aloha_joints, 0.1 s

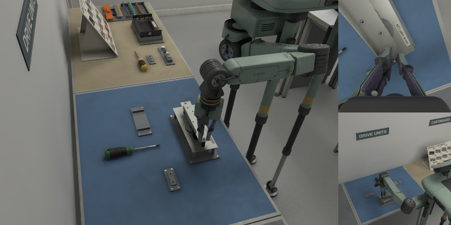R joints -111 109 82 110 69 91 -58, 497 356 103, 0 0 -100, -84 54 0, 13. Torso joints 590. Base. Camera 831 999 814, -23 -72 -66, -96 28 2
[-1.938, 1.906, 1.427, 1.927, 1.209, 1.583, -1.018, 0.10, 0.590, 0.000, 0.000, 0.000]

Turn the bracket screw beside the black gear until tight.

[-1.937, 1.904, 1.429, 1.926, 1.210, 1.582, -1.015, 0.11, 0.590, 0.000, 0.000, 0.000]
